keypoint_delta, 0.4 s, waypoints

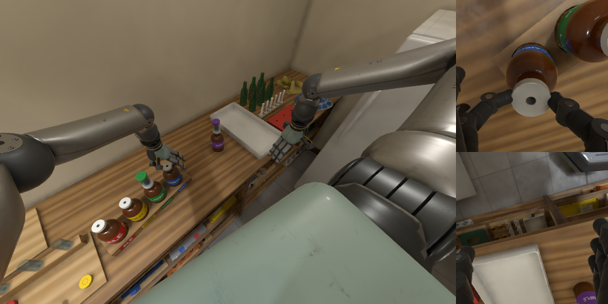R 267 564 446, 1 100 0, -85 1 -52, 126, tips 0 -75 145, 23 74 147, 0 74 147, -23 74 147. L -288 627 399, 0 100 0, -98 0 -21, 33, tips 0 25 143, 23 -79 145, 0 -26 145, -23 -79 145. Base. Camera 1660, 0 79 61, 100 0 0

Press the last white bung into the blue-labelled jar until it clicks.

R501500500498501499498497499 L499500500496500499505500500t500503500i500500500m500497500r500500500 B500500500
